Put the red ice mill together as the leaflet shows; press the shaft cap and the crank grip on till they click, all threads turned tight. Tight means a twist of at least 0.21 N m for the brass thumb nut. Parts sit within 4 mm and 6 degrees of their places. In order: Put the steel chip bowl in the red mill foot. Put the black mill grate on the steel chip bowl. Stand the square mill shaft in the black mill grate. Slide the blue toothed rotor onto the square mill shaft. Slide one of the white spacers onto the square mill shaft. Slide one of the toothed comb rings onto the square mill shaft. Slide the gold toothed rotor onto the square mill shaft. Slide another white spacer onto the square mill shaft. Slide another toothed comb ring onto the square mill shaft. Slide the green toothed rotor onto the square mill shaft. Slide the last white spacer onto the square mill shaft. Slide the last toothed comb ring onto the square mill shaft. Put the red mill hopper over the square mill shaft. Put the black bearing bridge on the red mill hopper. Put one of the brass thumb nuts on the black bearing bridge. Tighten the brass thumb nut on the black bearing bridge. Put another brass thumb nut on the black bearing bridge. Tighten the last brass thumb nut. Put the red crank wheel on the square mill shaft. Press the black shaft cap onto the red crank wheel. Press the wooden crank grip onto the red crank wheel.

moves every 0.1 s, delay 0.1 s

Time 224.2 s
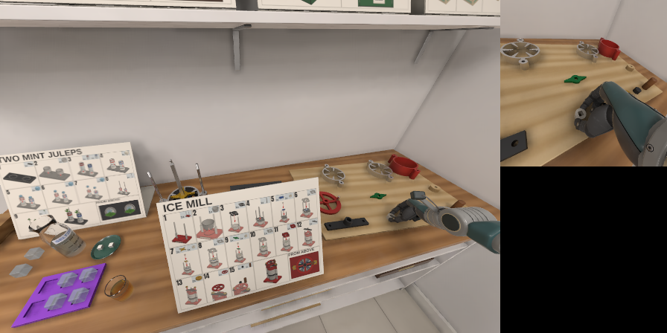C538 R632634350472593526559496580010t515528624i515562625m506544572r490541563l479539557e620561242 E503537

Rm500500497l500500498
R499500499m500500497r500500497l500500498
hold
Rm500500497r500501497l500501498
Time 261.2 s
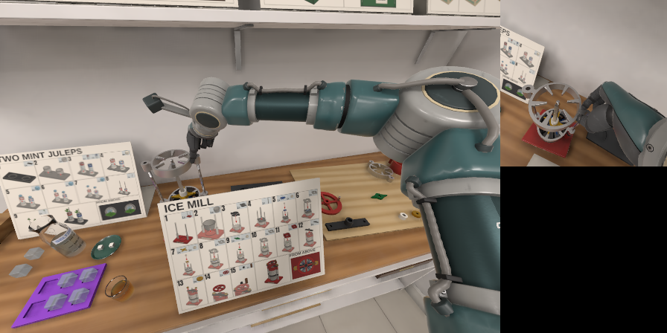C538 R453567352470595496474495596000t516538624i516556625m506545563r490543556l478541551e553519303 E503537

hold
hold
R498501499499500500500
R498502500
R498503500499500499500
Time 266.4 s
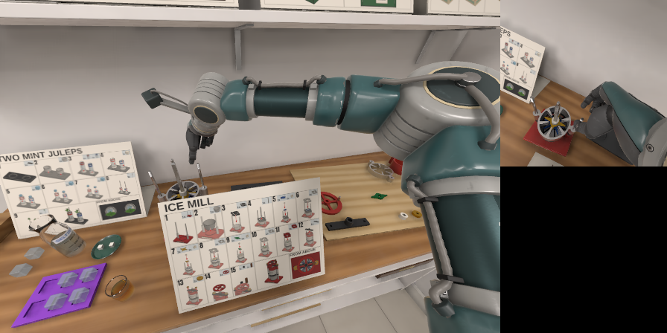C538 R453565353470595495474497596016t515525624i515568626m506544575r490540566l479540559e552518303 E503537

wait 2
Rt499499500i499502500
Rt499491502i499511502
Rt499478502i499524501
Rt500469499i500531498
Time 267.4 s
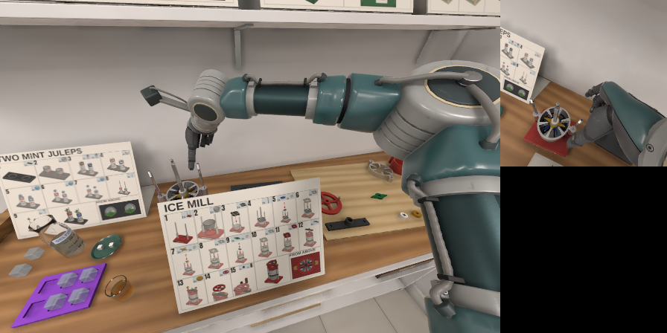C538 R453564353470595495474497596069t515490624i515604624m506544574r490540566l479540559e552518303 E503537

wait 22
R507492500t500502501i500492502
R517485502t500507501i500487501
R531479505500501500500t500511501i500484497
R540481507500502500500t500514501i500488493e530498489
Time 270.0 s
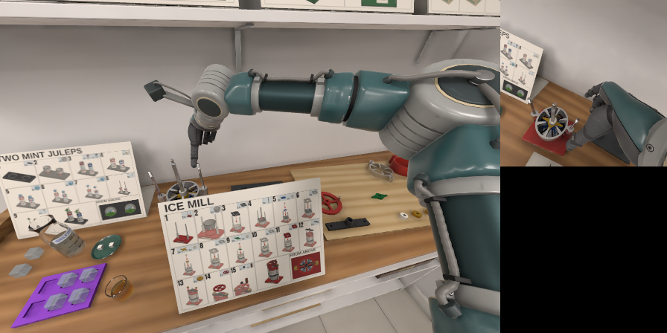C538 R457561353470595495474497596066t515490624i515597625m506544574r490540566l479540559e555517302 E503537

R548489509500504500500i500488485e536501487
R552501508500505500500i501489486e538506487
R553512508500507500500t500501497i501491490e540512487
R553519509500508500500t500505493i501497497e537514487
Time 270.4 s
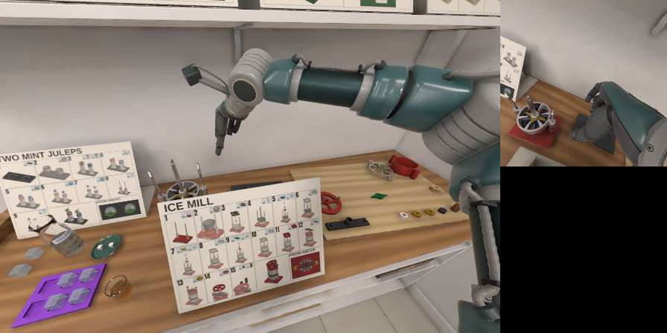C538 R475557357470595496479497598042t516504625i516579611m506544574r490540566l479540559e569518297 E503537

R552522509499508500500t500510485i500498499e535515486
R552522508500508500500t500511484e534516484
R553522508500508500500t500509488e533517483
R553522508500508500500t500502503i501495499m500500499e531518482
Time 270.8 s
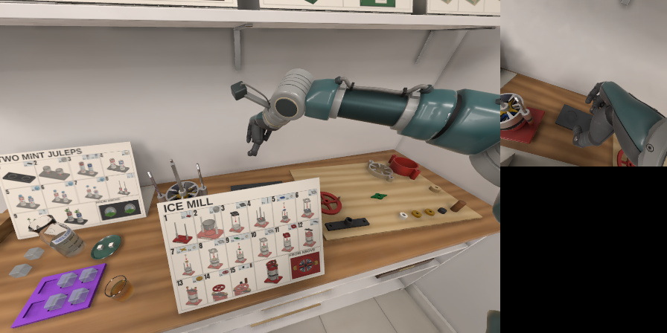C538 R497565361469595499490497599029t516514612i516574607m506544574r490540566l479540559e584523291 E503537

R553522508500508500500t500497502i500500501m499500500e529518481
R552522507500508500500t500502498i500499500m499500500e527519481
R553521507500508501500t501511493i501494498m500500498r500500498l500500499e525517480
R553521507500508500500t501517492i502488495m501500497r500500497l500500497
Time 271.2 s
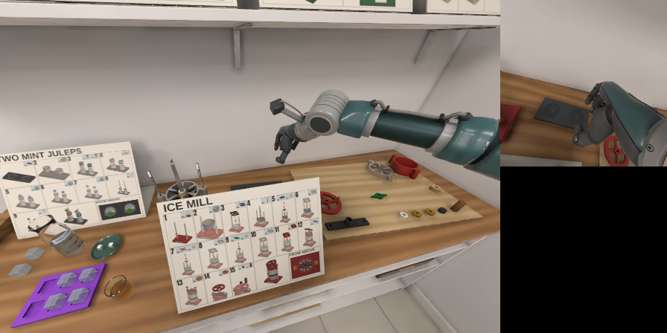C538 R519575365468595503501497600027t516516610i517573608m506544574r490540566l479540559e596530283 E503537

R553521507500508500500t500499499i499504501m501500501r500500501l500499501
R553522507500508500500m500500502l500500501
R554522507501508500500e517514480
R553521506501508500500l501500501
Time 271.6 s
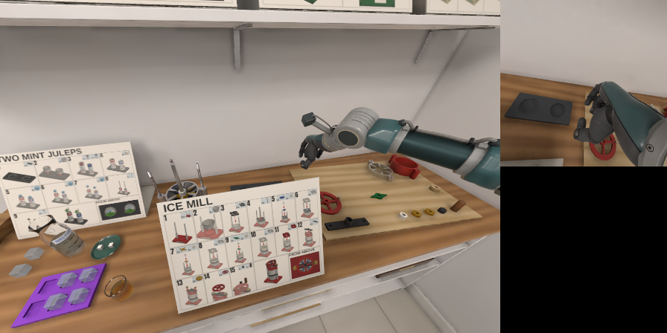C538 R541584368468594506512498599020t516523606i517572607m506544574r490540565l478539559e605538275 E503537

R553520506500508500500
R553521506500508500500
R553522506500508500500
R553521505501508500500
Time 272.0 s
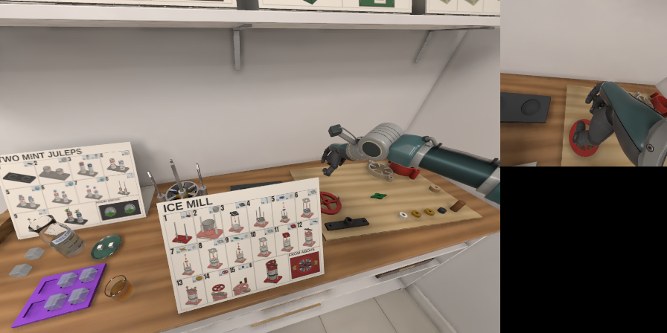C538 R564593372468594510523498597025t516519606i516575608m506544574r490540566l479539560e610543268 E503537

R553521505501508500500e506510490
R553521505500508500500e504508493
R553520505500508500500e502508498
R553521505500509501500e501508499
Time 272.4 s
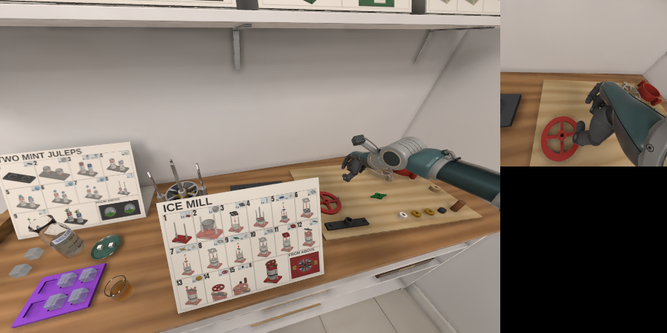C538 R586602375469594514534497594025t516519606i516575608m506544574r490540566l479539560e612548265 E503537

R553521504501509500500
R553521504501508500500
R553521503501508500500
R552522504501508500500
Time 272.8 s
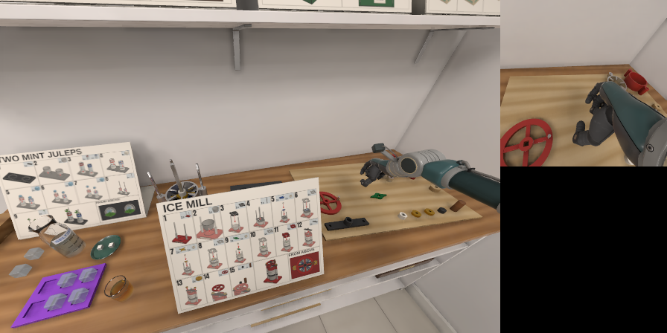C538 R608611377470594518545498589025t516519606i516575608m506544574r490540566l479539560e613552265 E503537

R551523503500508500500
R548524503500507500500
R537528502501506500500
R523532501501504500500
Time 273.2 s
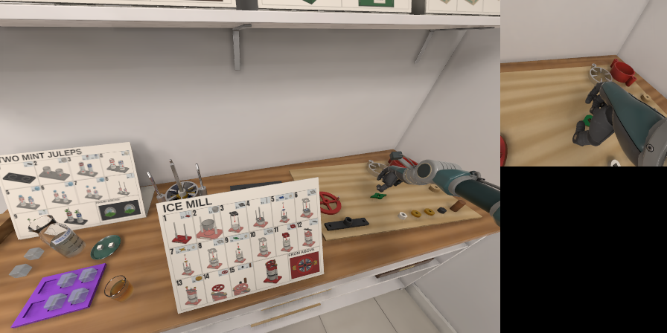C538 R630621379471593521554498584025t516519606i516575608m506544574r490540566l479539560e610559270 E503537

R510530499
R503524498500501499500e492513511
R499513498
hold
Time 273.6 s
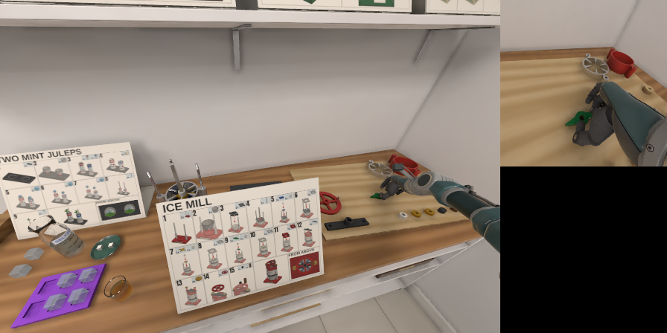C538 R637633379472593522557498582025t516519606i516575608m506544574r490540566l479539560e607566274 E503537

hold
hold
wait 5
R497497499
hold
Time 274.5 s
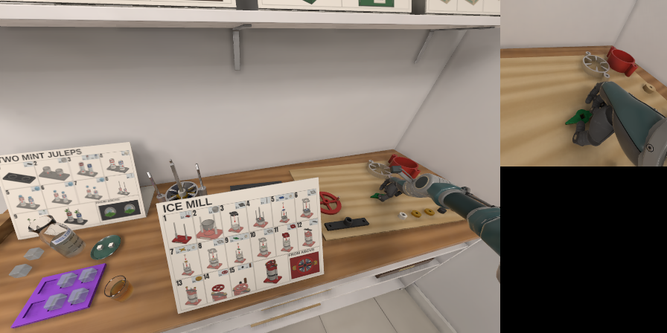C538 R637634380472593522557497582025t516519606i516575608m506544574r490540566l479539560e607566275 E503537

hold
hold
R498504497
R498510496501500499500
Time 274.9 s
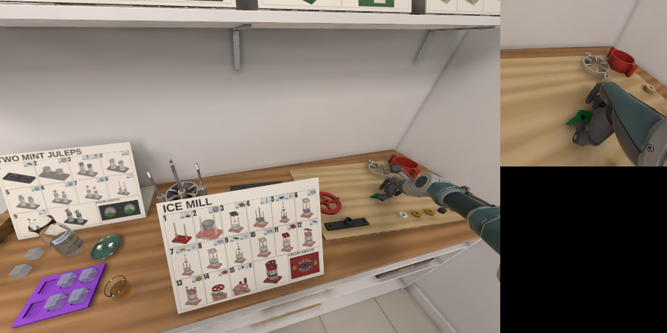C538 R637634380472593523557497582025t516519606i516575608m506544574r490540566l479539560e607566275 E503537

R498512496
R498509498
R498505498
hold
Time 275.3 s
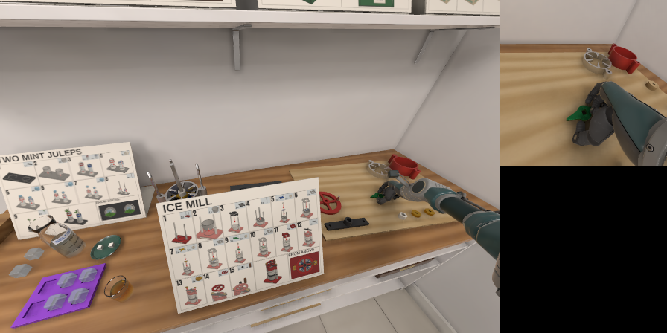C538 R637638379473593523557496582025t516519606i516575608m506544574r490540566l479539560e606568275 E503537

hold
Rt500502501i500497500
Rt501504500i501495500
R498500499t500504500i501495500
Rt500503500i501495500
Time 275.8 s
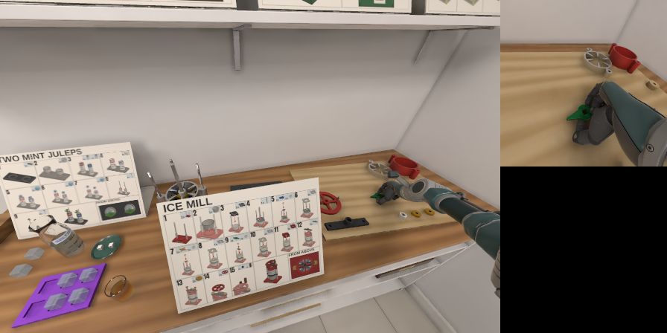C538 R637639379473593523557496582021t517522606i517571608m506544574r490540566l479539560e606569275 E503537

Ri501495500
Rt500503501i500495500
Rt500499500i500499499
Rt499502499i500498498m500500499r500500498l500500499
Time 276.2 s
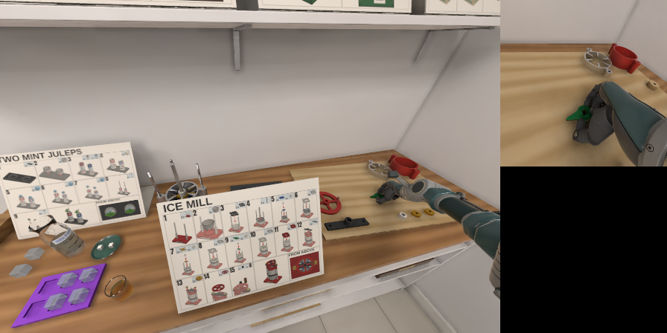C538 R637639379473593523557496582017t517523606i517567608m506544574r490540566l479539560e606569275 E503537

Rt500503499i501496498m500500497r500500497l500500497
hold
Rt500504500i501495499m500500497r500500497l501500497
Rt499504499m500500497r500500497l501501497
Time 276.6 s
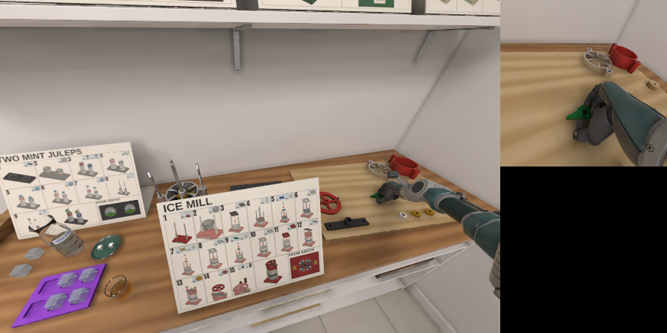C538 R637639379473593523557496582016t518524606i518567607m506544571r490540564l479539557e606569275 E503537

Rm500500497r500500497
Rm500500497r500500497l500500498
R498501499m500500497r500500497l500500498
hold
Rm500500497r500501498l500501498
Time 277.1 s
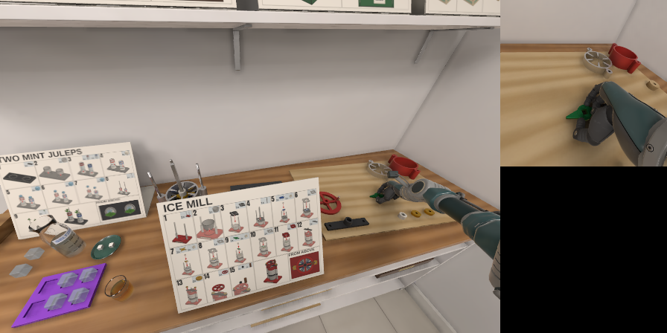C538 R637639380473593523557496582015t518525606i518567608m506544567r491540559l479540553e606569276 E503537

R499498499
R499494498
R499488499i501494498m500501498r499501499l500501499
R498481498t499502499i500495499m500501499
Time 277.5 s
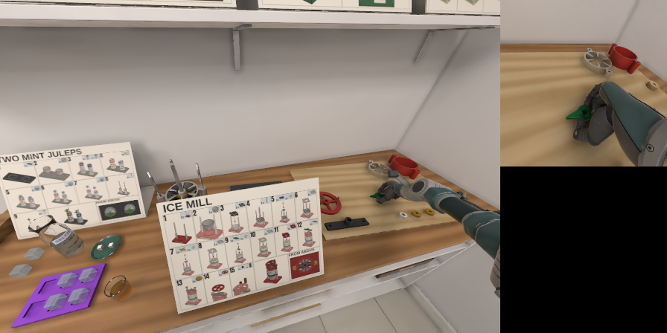C538 R637638379473593523557496582015t517525607i518567608m506544564r491541557l479541552e606569275 E503537

R497478498t499500499i500496499m500500501r499501500l500500501
R498479498m500499503r500500502l500499502
R498486499t500501499
Rt500502499
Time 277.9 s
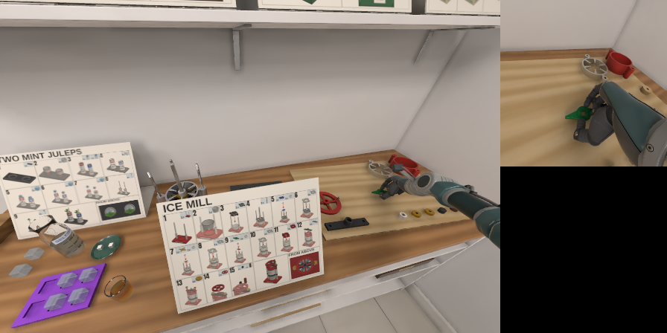C538 R637630379473593523557496582015t517524606i517566608m506544565r490542558l478541553e608565273 E503537

Rt501503499i501496498
Rm500501499r500501499l501501499
R498498498t500504498i501495498m500501498r500501498
hold
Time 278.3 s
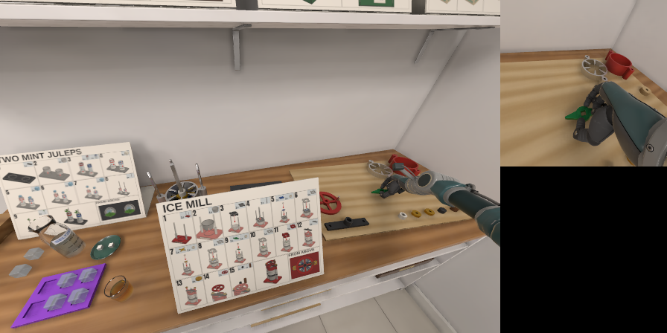C538 R637630379473593523557496582015t518525607i518566608m506544565r490542558l479541553e608564273 E503537

Rt499503498m500500498r500501498l500501499
hold
R498496499
R498487499
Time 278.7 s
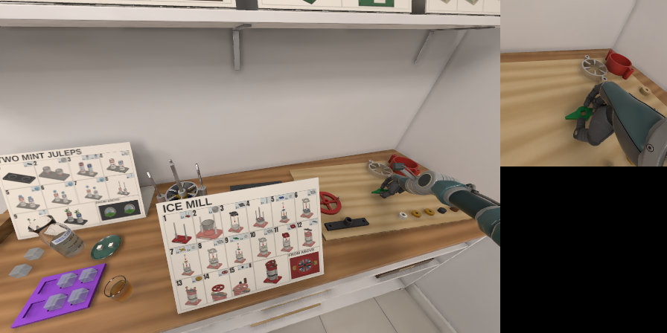C538 R637630379473593523557496582015t517525607i517567608m506545563r490543556l478542551e608564273 E503537

R496476498
R487464497
R476458496501498501500
R462460495501497502500
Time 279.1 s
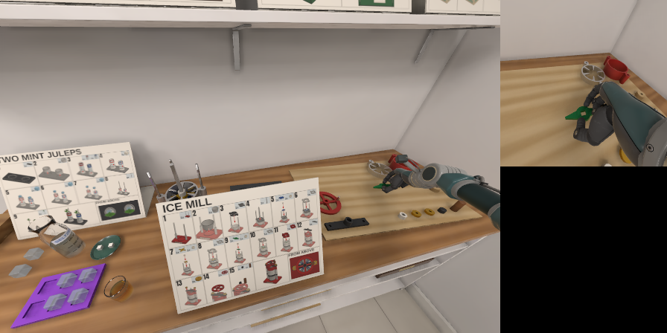C538 R633620379473593523557496582015t517525607i517567608m506544563r490543556l478542551e610560270 E503537

R452468493501496502500e507481485
R446473493501496502500e505482487
R446475493501496503500
R446476493501496503500
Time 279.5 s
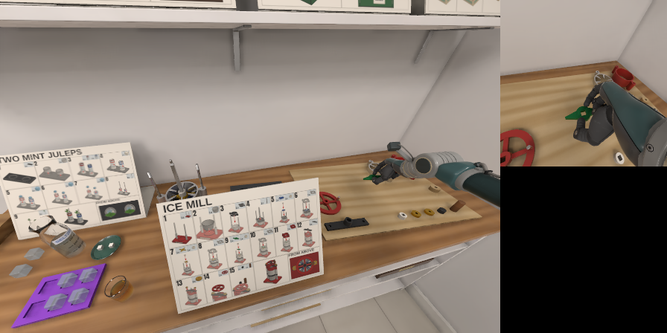C538 R614607377469592524553496585015t517525607i517567608m506544563r490543556l478542551e613551263 E503537

R446475493502496503500
R445476493501495503500
R445477493501495503500e499491500
R445477493501496502500
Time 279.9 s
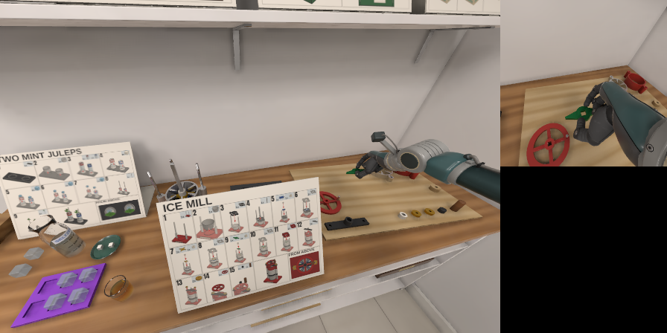C538 R593598374463590523548497588015t517525607i517567608m506544563r490543556l478542551e614549260 E503537

R444478493501497502500
R444479494501497502500
R444479494501497502500
R444480494501497502500e491488515
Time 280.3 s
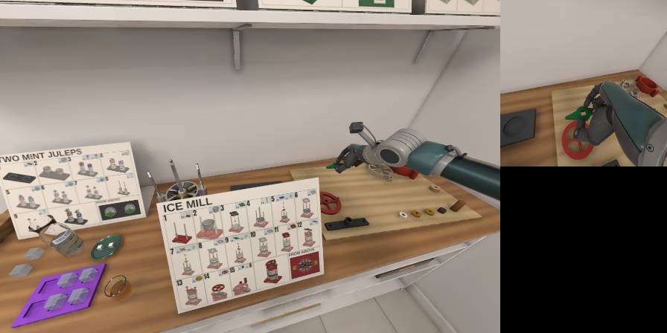C538 R570589372460589523544496590015t517525607i517567608m506544563r490543556l478542551e613545262 E503537

R444480494500497502500e489485517
R443481493500497502500e488486518
R443482493501497502500e486487520
R443482493501497502500e484486521
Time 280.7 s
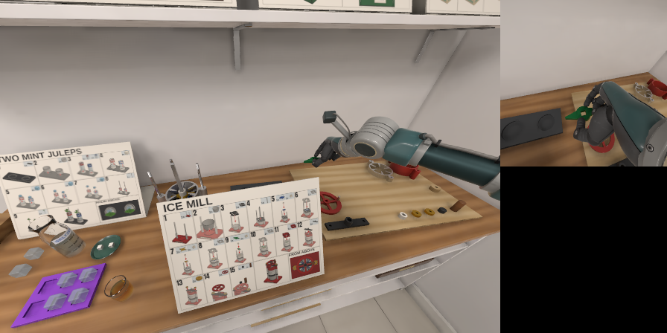C538 R547581369457587522541497591015t517525607i517567608m506544563r490543556l478542551e609539269 E503537

R443482492
R443483492500498501500
R443483491501497501500
R443484491501497502500e475484523
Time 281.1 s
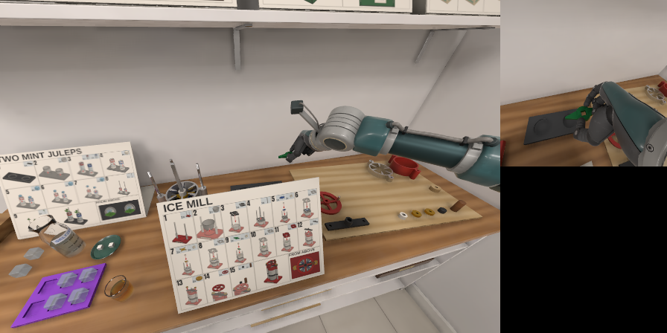C538 R525574367455586522538497592015t517525607i517567608m506544563r490543556l478542551e601533278 E503537

R443484490e472482523
R443485489500498502500e469484523
R443486489500498502500e467485522
R443487489501498501500e465485521
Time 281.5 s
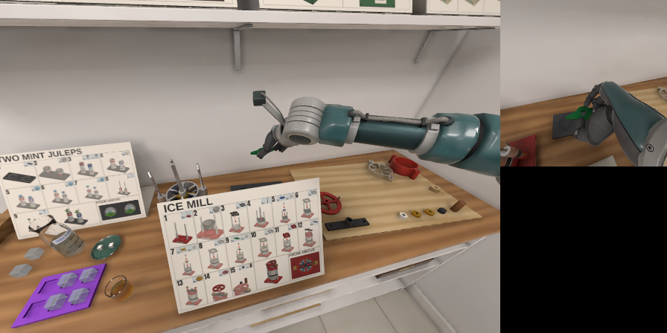C538 R502568363452585521535497594015t517525607i517567608m506544563r490543556l478542551e590527288 E503537

R443487489501498501500e462486520
R443488488500498501500e460488519
R443489487500498502500e459489517
R442490487501498502500e457490515
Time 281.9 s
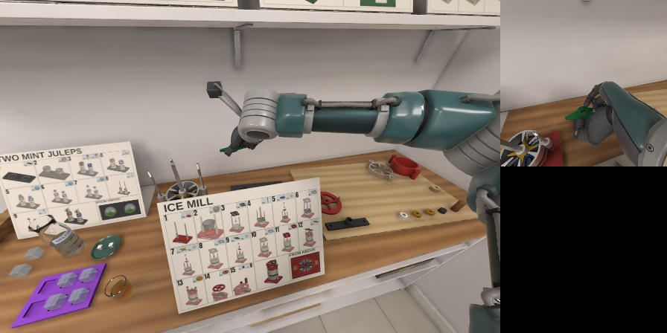C538 R479563358450584520533497594015t517525607i517567609m506544563r490543556l478542551e574520296 E503537

R443491486501498501500e455491513
R443491486501498501500e454492511
R443492486500498502500e453494509
R444495486500498502500e453496507
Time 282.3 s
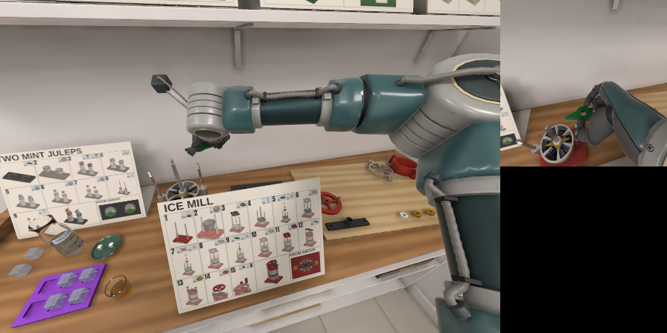C538 R456560353448583519530497595015t517525607i517567609m506544563r490543556l478542551e556516301 E503537

R449499487
R466508492501499501500
R484516496
R497513499
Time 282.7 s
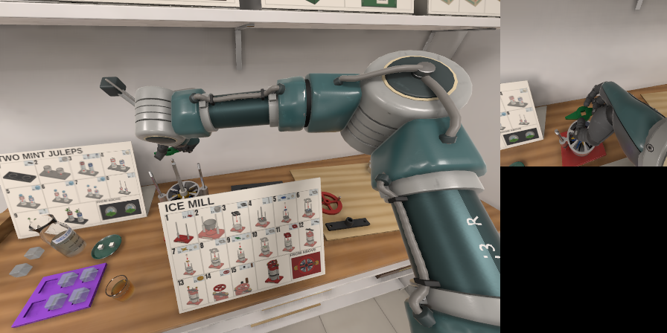C538 R439561349447582519529497596015t517525607i517567608m506544563r490543556l478542551e539516303 E503537

hold
hold
hold
hold
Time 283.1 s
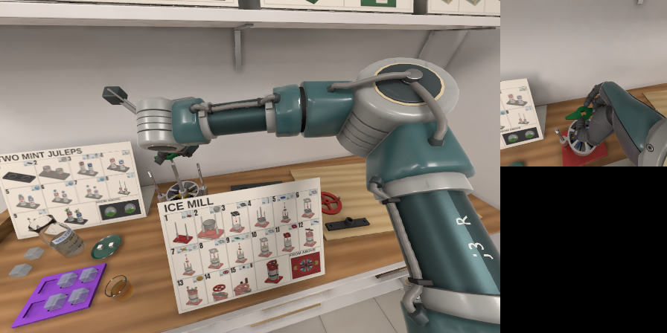C538 R438563349446582519529497596015t517525607i517567609m506544563r490543556l478542551e538517304 E503537

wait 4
R501501499
R502501499
hold
hold
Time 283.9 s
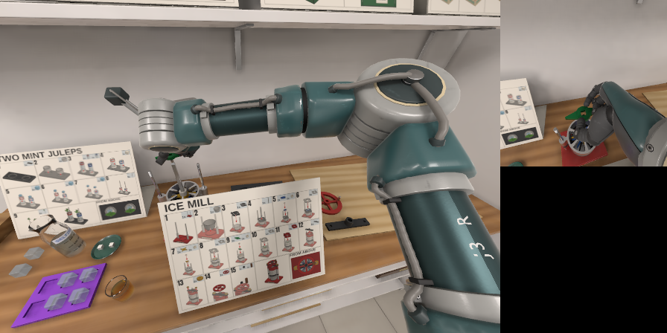C538 R439564349446582519529497596015t517525607i517567609m506544563r490543556l478542551e539517304 E503537

hold
R500502499500497501500
R500504499500495502500
R501505500499495503500
R501505500499496502500
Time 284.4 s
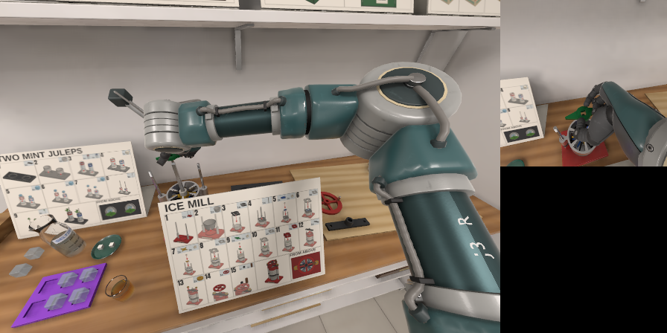C538 R439565349444581517525497597015t517525607i517567609m506544563r490543556l478542551e541519305 E503537

R500504500
R499504499
R499506498
R500508499e500502501
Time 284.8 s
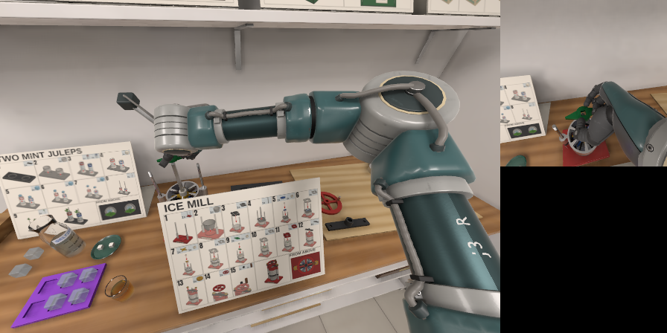C538 R439566349442581514522499598015t517525607i517567609m506544563r490543556l478542551e542521306 E503537

R500508499e499502501
R499507499e499502501
R499508498
R499507499
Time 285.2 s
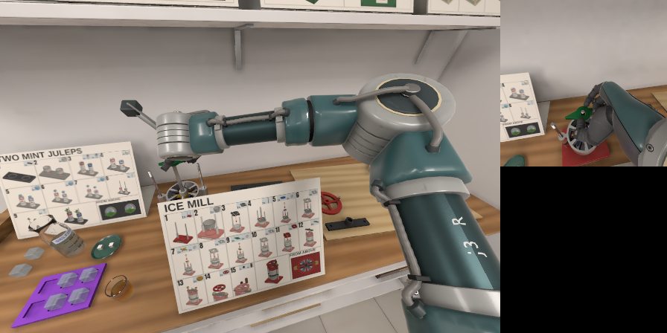C538 R439570349442581514522499598015t517525607i517567608m506544563r490543556l478542551e542521306 E503537

R500504499
hold
hold
hold
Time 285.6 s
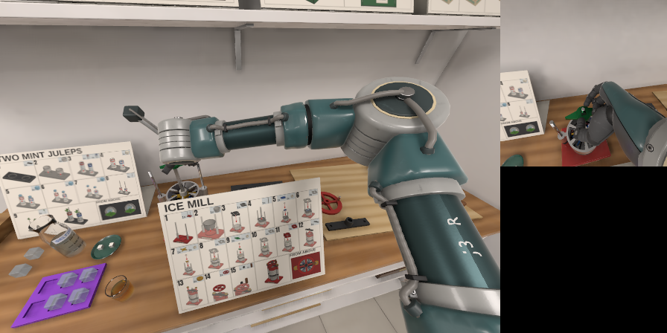C538 R439572349442581514522499598015t517525607i517567609m506544563r490543556l478542551e542522306 E503537

hold
R499508499500500501500
R499517499500501502500
R499527499500502502500
R499532499501503502500e496517507
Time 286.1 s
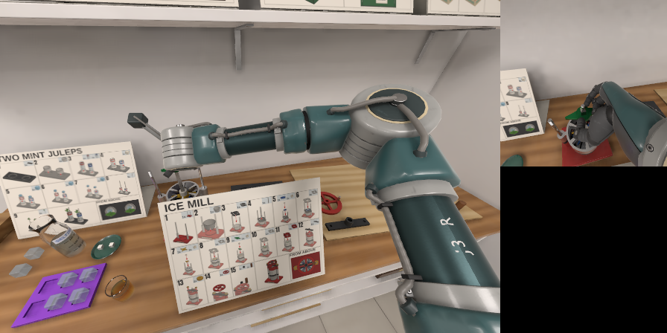C538 R439576350441580514523499597015t517525607i517567608m506544563r490543556l478542551e542525307 E503537

R499535499501503501500e494518507
R501538501500504500500e494520507
R500534502499502501500e495520506
R504535502498502501500
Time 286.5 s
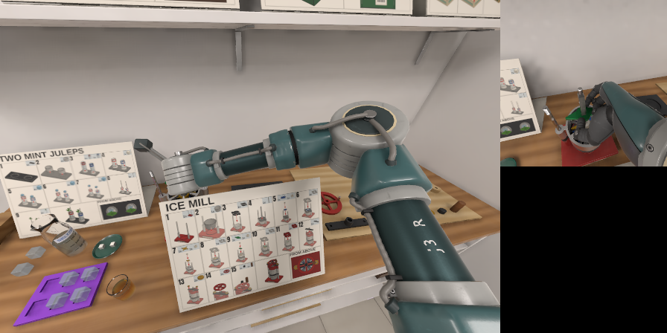C538 R438590350443580518527497596015t517526607i517567609m506544563r490543556l478542551e539531311 E503537

R504521502
R505513502e506516504
R505506502e508513503
R505505502
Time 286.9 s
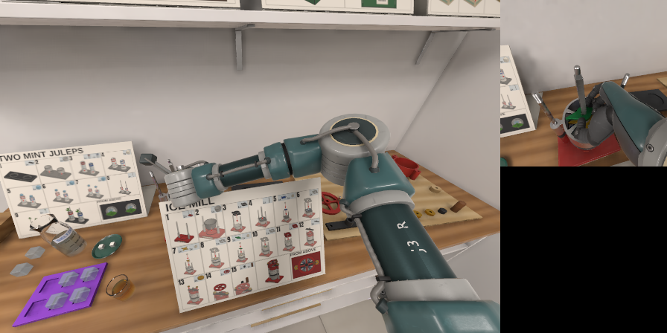C538 R438597349443580518527498596015t517526606i517567609m506544563r490543556l478542551e538537312 E503537

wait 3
R505503503
R504503503
hold
R504503502
R505503502
hold
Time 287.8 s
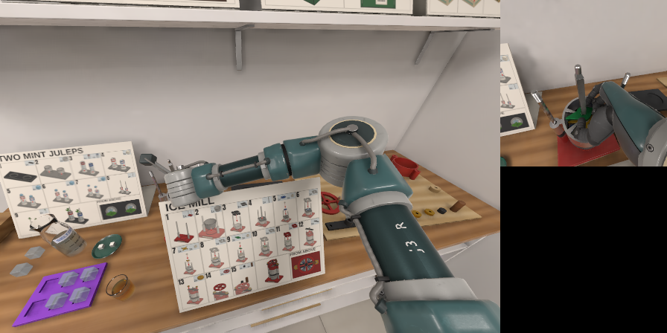C538 R438597349444581518527498596015t517526606i517567609m506544563r490543556l478542551e538538313 E503537

R506503503
hold
R505503503
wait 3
R505503504
R504503503
hold
R504503501
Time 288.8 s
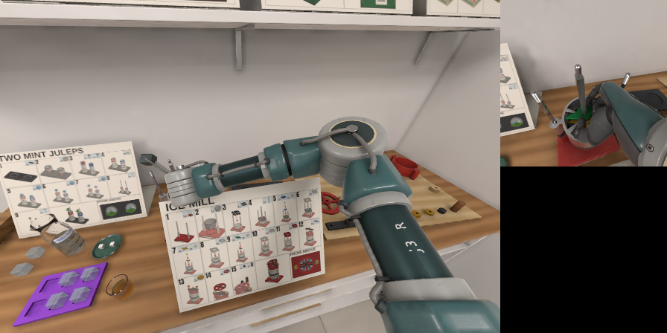C538 R438597350444581518527498596015t517526606i517567609m506544563r490543556l478542551e537538313 E503537

R505503501
R506503501
R507503502
R506502503
